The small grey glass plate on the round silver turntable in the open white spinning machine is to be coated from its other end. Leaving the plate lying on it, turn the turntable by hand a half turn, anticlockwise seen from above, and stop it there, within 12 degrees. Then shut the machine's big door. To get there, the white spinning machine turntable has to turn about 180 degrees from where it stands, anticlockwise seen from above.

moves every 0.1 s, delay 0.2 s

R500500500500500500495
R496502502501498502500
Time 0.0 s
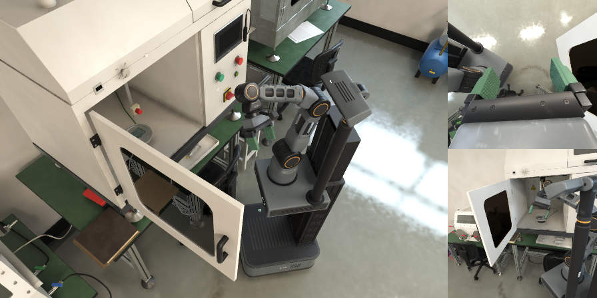C551 R535733446533576443436474428094e593730500

R491506506503495505486
R483511510505491509500
R477515515507487512489
R472517518508484515500
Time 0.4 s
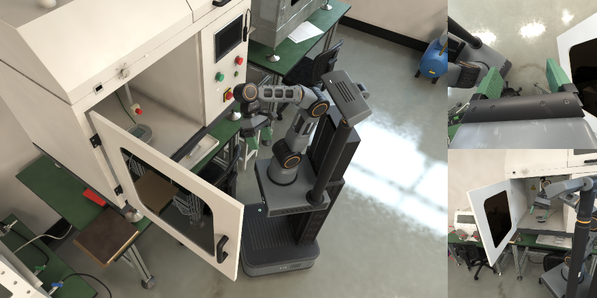C551 R533734448532579447441473424080e592729500

R469519519509483516488
R468519520509482517500
R468519520509482517488
R468519520509483517500
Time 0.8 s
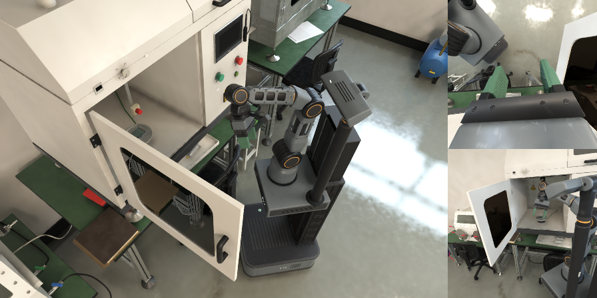C551 R521742455524590463466472410059e586728497

R468519519510483517489
R467519519510482518500
R467519519510482518489
R467518520509482517500
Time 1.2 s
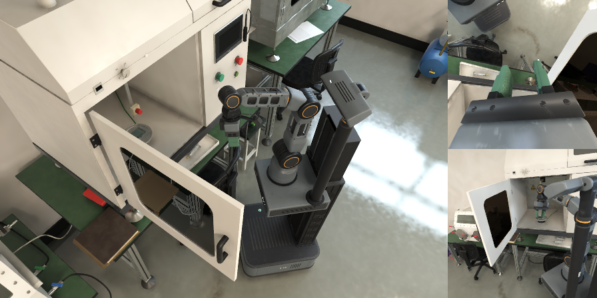C551 R508749463509597479496480402040e582727496

R467517519509483517489
R466518519509482517500
R466518519510482517492
R464519520510481516500
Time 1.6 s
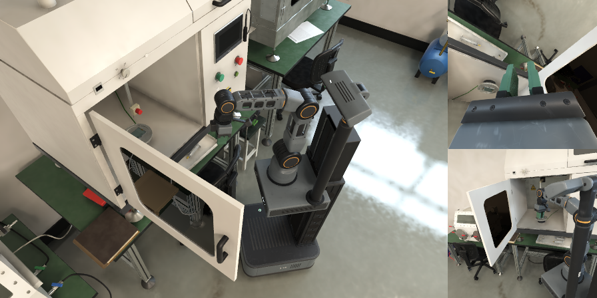C551 R494757471490599492525495403020e580727495

R463519521510481516495
R462520521510481514500
R461520521511480513495
R460521522512480512500
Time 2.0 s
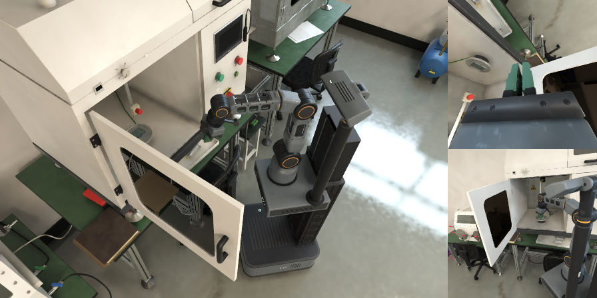C551 R479765480469595499549515414005e579727495

R459522523512479511500
R458523524513479509500
R456524525514479508500
R455524525514479506500
